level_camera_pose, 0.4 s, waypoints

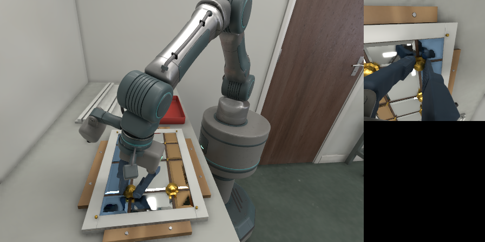R -106 370 326, -21 98 4, -96 -21 18, 22. Base. Camera 405, 4 48 88, 100 -8 0
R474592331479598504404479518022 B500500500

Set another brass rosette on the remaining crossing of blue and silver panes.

R473592331479598504404479518033 B501500500
